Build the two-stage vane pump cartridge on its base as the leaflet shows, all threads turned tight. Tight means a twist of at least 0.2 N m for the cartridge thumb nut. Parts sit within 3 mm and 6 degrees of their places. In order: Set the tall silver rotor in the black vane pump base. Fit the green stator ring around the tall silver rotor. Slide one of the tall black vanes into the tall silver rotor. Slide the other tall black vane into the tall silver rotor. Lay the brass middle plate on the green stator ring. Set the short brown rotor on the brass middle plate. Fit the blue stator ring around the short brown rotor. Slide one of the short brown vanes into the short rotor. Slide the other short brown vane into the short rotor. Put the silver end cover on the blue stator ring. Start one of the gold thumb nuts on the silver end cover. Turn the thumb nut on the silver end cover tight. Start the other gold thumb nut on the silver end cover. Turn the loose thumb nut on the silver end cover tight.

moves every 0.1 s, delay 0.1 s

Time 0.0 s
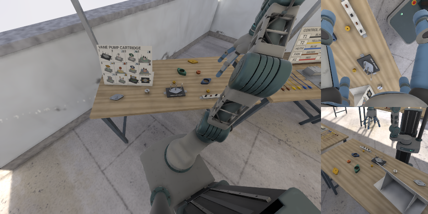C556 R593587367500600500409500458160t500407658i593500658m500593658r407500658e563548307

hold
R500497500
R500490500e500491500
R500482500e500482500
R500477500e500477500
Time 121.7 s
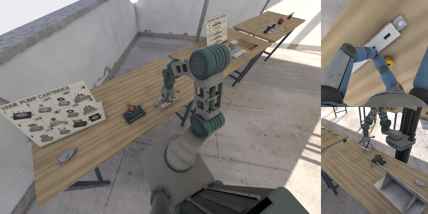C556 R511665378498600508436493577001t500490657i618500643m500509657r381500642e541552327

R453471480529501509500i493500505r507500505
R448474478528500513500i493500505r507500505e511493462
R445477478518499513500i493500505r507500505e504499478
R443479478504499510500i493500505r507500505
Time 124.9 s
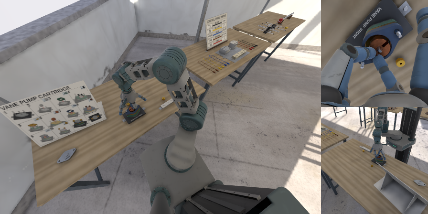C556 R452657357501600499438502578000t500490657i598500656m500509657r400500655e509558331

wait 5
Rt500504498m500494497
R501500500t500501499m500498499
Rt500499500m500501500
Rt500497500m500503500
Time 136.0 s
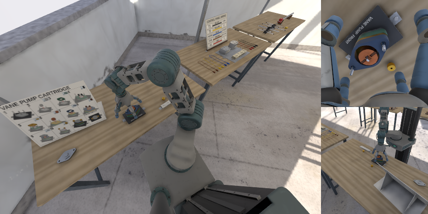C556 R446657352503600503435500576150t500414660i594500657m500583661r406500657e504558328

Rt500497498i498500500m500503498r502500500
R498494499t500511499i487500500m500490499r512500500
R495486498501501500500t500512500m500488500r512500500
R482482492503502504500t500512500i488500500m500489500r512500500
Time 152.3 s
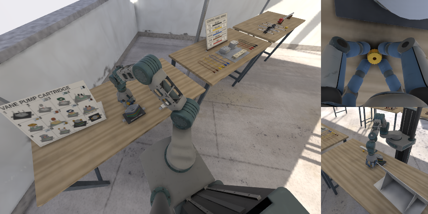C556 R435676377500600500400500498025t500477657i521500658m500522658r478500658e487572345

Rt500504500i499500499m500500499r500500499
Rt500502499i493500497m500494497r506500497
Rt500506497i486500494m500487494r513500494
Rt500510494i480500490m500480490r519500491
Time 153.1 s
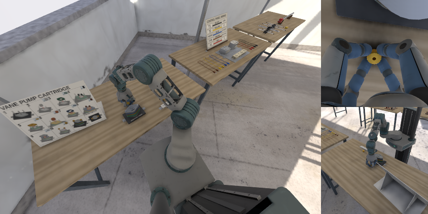C556 R435673377499600501400499494020t500480656i519500658m500520657r479500657e488571344

R503461497510474506500
R505456495514465507500
R507458494517461506500
R508463494517459503500
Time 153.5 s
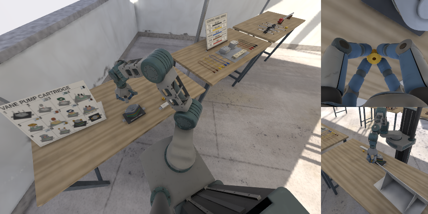C556 R436656376486598516414496449020t500480656i519500658m500520657r479500657e502560334

R509465493515458498500
R511466492513458494500
R514468490510458490500
R518471487505458487500
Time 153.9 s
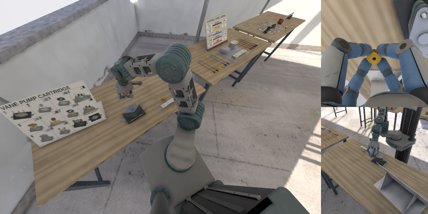C556 R441642372479595523459513410020t500480656i519500658m500520657r479500657e514553327

R521476484500458484500
R524485482496459484500
R527496480492460484500
R527509481491464485500
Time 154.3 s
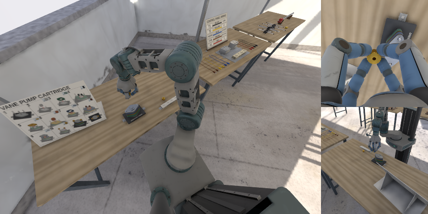C556 R452635365490599510521512403020t500480656i519500658m500520657r479500657e519551325

R522521485492469489500
R514525490494478493500
R506522496497488497500
R501514499e497507504
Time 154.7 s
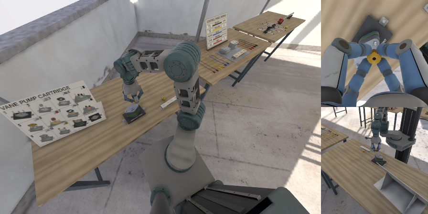C556 R458644360500600501552501415020t500480656i519500658m500520657r479500657e517552327

R500506500e500505502
hold
hold
hold
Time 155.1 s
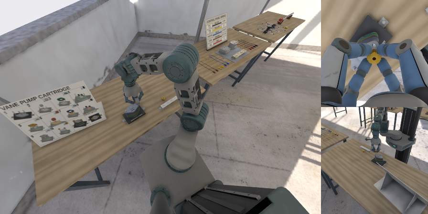C556 R458646360500600500553500415020t500480656i519500658m500520657r479500657e518554328

R501500500500499500500t500509496r518501491
R500501501499495500500r518501491
R500502502499492500500r518501491
R500503502500492500500r518501491
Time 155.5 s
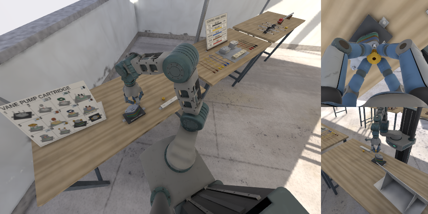C556 R458646360500600500558500419020t500480656i519500658m500520657r479500657e517554328

R500505501500493500500i480501490r518501491
R500506500500493500500
R500506500500493500500
R500505500500493500500
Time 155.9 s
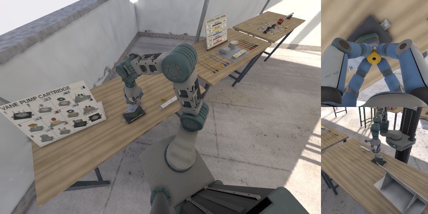C556 R458649360500600500566500425020t500480656i519500658m500520657r479500657e516554329

R500505500500493500500
R500506500500493500500
R500506500500493500500i480501490r518501491
R500506500500494500500i480501490r518501491
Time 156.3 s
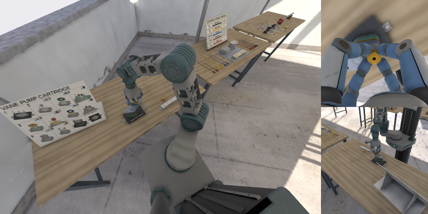C556 R458651360500600499574500433020t500480656i519500658m500520657r479500657e515555329

R500505500500496500500i480501489r518501491
R501506500
R500500500500501500500
hold
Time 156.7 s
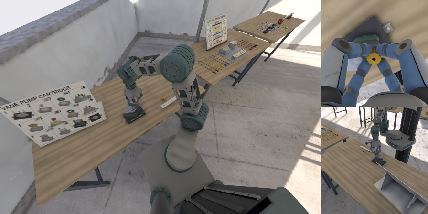C556 R458652361500600500576500435020t500480656i518500658m500519657r479500657e515555330

hold
hold
hold
hold
R501501500500499500500
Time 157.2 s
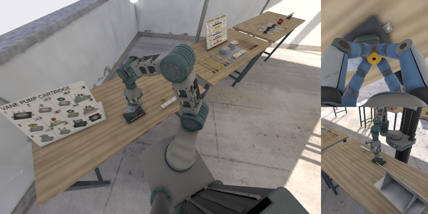C556 R458652361500600500576500434020t500480656i519500658m500519657r479500657e515555330

hold
R501502500i481501490m499482491r518501491
Ri481501490m499482491r518501491
R500503500i481501490m499482491r518501491
Ri481501490m499482491r518501491
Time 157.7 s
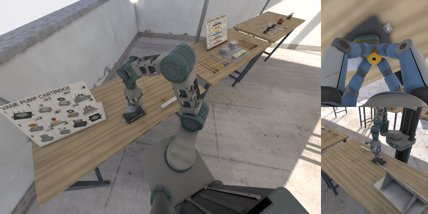C556 R458652361500600500576500435020t500480656i519500658m500519657r479500657e515555330

R501502500i481501490m499482491r518501491
R501501500i481501490m499482491r518501491
R500501500i481501490m499482491r519501491
R500500501i481501490m499482491r519501491
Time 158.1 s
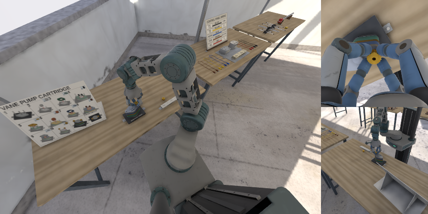C556 R458652361500600500576500435020t500480656i519500658m500519657r479500657e515555329

R501499501i481501490m499482491r519501491
R501500501i481501490m499482491r519501491
R501499499i481501490m499482491r519501491
R501499498i481501490m499482491r519501491
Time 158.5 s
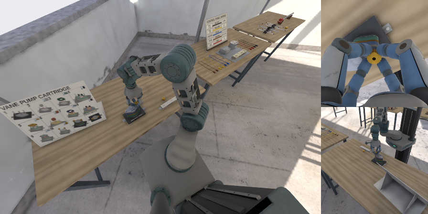C556 R458652361500600500576500435020t500480656i519500658m500520657r479500657e515555329

R500500499i481501490m499482491r519501490
R500502500i481501490m499482491r519501490
R500503500i481501490m499482491r519501490
R500503500i481501490m499482491r519501491
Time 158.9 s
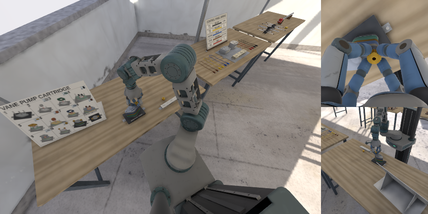C556 R459652360500600500576500435020t500480656i519500658m500520657r479500657e516555329

R500503500i481501490m499482491r519501491
R499503500i480501489m499482491r519501490
R500503500i481501490m499482491r519501490
R500503500i480501490m499482491r519501490
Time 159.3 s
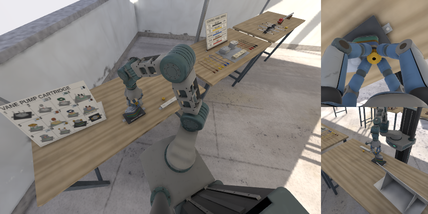C556 R459653360500600500576500435020t500480656i519500658m500520657r479500657e515555330

R500503500i480501489m499482491r519501490
R500504500i480501489m499482491r519501490
Ri480501489m499482491r519501490
R500505500i480502489m499482491r519502490
R500504500i480502490m499482491r519502491
R500503500500500499500i480502490m499482491r518502491
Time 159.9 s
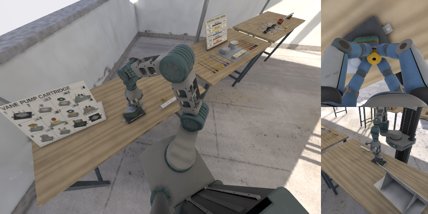C556 R458654361500600500576500435020t500480656i519500658m500520657r480500657e515555330

Ri480502490m499482491r519502491
Ri480502489m499482491r519502490
R500500500i480502489m499482491r519502490
Ri480502489m499482491r519502490
Ri480502489m499482491r519502490
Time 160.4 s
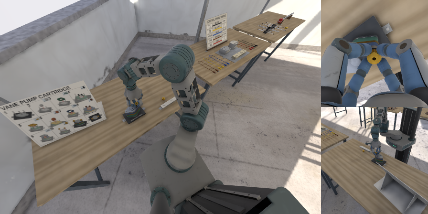C556 R459653360501600500576499435020t500480656i519500658m500520657r480500657e515555330

Ri480502489m499482491r519502490
Ri480502489m499482491r519502490
R500501500500503500500t500510495i479502488m499480489r520502489
R500501500500512500500i478502487m499479489r521502488
R500501500500524500500t500511495i477502487m499479489r522502488
R500501500500539500500i478502487m499479489r521502488
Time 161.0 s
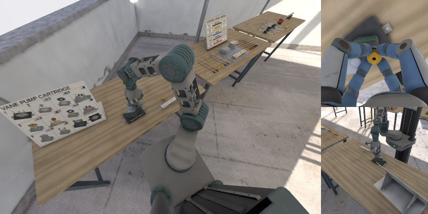C556 R459654360501600500568499427020t500480656i519500657m500519657r480500657e514555330

R500501500500550500500i478502488m499479489r521502489
R499501500500555500500i478502488m499479489r521502489
R499501500500556500500i478502488m499479489r521502489
R499501501500556500500i478502488m499479489r521502489
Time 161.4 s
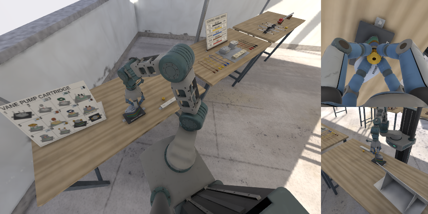C556 R458654360500600499503499400020t500480656i519500657m500519657r480500657e514555330

R499501501501556500500i478502488m499479489r521502489
R500501501501556500500i478502487m499479489r521502488
R500501501500556500500i478502487m499479489r521502488e502502500
R500501501500556500500i478502488m499479489r521502489
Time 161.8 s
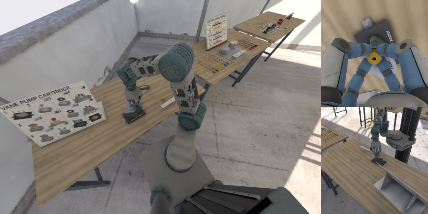C556 R458654360500600500437500422020t500480656i519500657m500520657r480500657e514554330

R500501501500556500500i477502488m499479489r521502489
R500501501500556500500i478502488m499479489r521502489
R500501501500556500500i477502488m499479489r521502489
R500501501500556500500i477502488m499479489r521502489
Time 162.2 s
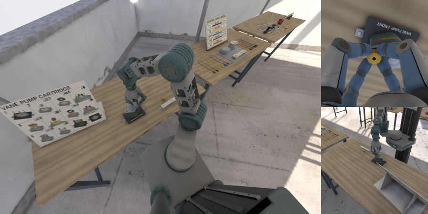C556 R458654360500600500400500502020t500480656i519500657m500519657r480500657e514554330

R500501501500555500500i477502488m499479489r521502489
R500501501500555500500i477502488m499479489r521502489
R500501501500556500500i477502488m499479489r521502489
R500501501500556500500i477502487m499479489r521502488
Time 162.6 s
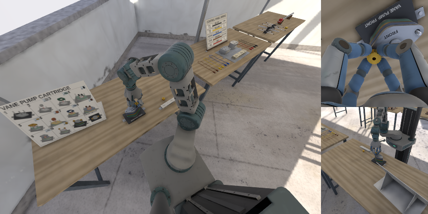C556 R458654360500600500432500574020t500480656i519500658m500519657r480500657e513554330

R501501501500555500500i477502487m499479489r521502488e500502501
R501501500500555500500i477502487m499479489r521502488
R501501500500556500500i477502488m499479489r521502489
R500501500500556500500i477502488m499479489r521502489
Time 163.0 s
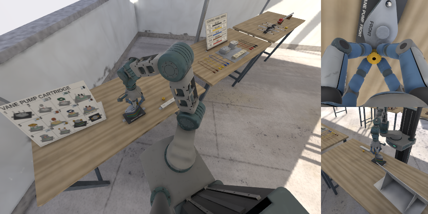C556 R458654360500600500496500600020t500480656i519500658m500519657r480500657e513554330

R500501500500555500500i477502488m499479489r521502489
R500501500500555500500i477502487m499479489r521502488
R500501500500555500500i477502487m499479489r521502488
R500501500500556500500i477502487m499479489r521502488e501501500
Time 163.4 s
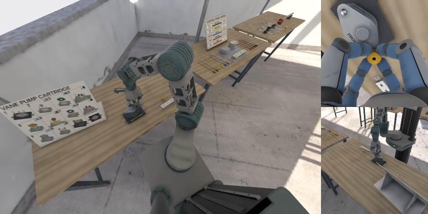C556 R458654361500600500570500571020t500480656i519500658m500519657r480500657e513553330

R500501500500556500500i478502488m499479489r521502489
R500501500500555500500i478502488m499479489r521502489
R500501500500550500500i478502488m499479489r521502489
R500501500500531500500i477502487m499479489r521502489
